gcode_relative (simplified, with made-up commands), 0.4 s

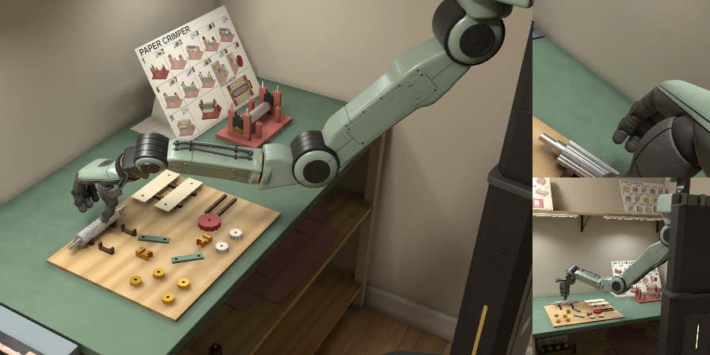R 704 460 80, 19 3 -98, 97 12 19, 39, tips 19 27 149, 28 85 150, 5 86 150, -16 85 146. Base. Camera -439 1326 1099, 50 -67 -55, -79 -62 3

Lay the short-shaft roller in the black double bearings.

G91 G1 X-1.2 Y5.5 Z-40.3 A0.0 B0.0 C0.0 S25.8
M100 (thumb) 0.2 6.0 0.0
M100 (index) 0.0 -5.0 0.0
M100 (middle) 0.0 -10.5 0.0
M100 (ring) 0.0 -5.3 0.0
